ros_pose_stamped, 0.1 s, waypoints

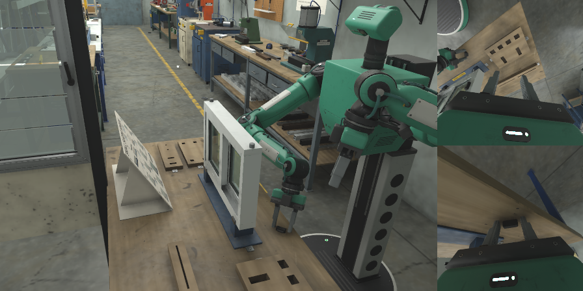R 460 196 816, 32 34 -88, -72 69 0, 46. L 507 468 1185, 24 0 -97, 63 76 15, 48. Base. Camera 961 1010 1577, -27 -86 -44, -96 30 2
right_pose: {position: {x: 0.4605, y: 0.1960, z: 0.8160}, orientation: {x: -0.381, y: 0.893, z: 0.096, w: 0.221}}
right_gripper: {position: 0.0460}
left_pose: {position: {x: 0.5067, y: 0.4685, z: 1.1850}, orientation: {x: 0.345, y: 0.931, z: 0.040, w: 0.113}}
left_gripper: {position: 0.0478}
base: {forward: 0.0000, left: 0.0000, turn_left: 0.000}

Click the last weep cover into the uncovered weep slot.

right_pose: {position: {x: 0.4605, y: 0.1954, z: 0.8167}, orientation: {x: -0.381, y: 0.893, z: 0.096, w: 0.221}}
right_gripper: {position: 0.0238}
left_pose: {position: {x: 0.5068, y: 0.4686, z: 1.1849}, orientation: {x: 0.346, y: 0.931, z: 0.042, w: 0.113}}
base: {forward: -0.0004, left: -0.0003, turn_left: 0.000}
